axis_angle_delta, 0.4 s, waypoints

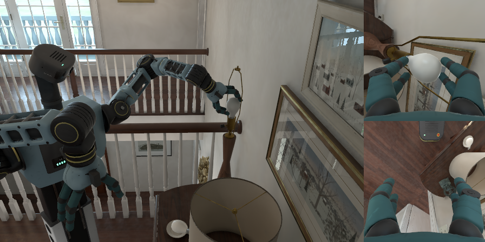R 492 -129 1475, 0 0 -100, 0 100 0, 112, tips 19 -66 131, 19 66 131, -19 66 131, -19 -66 131. L 399 596 1437, 39 64 -66, 36 56 75, 61, tips 18 39 131, 19 -38 131, -19 -39 131, -19 39 131. Camera 952 -326 1973, -58 64 -51, 74 68 1

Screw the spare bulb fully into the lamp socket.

right position: 0.1 0.2 0.0; rotation: 0.68 0.67 -0.30 0.1
left position: 0.3 0.3 -0.1; rotation: 0.01 -0.02 1.00 42.8; gripper: 6.0; thumb: 0.0 0.0 0.0; index: 0.0 0.0 0.0; middle: 0.0 0.0 0.0; ring: 0.0 -0.1 0.0
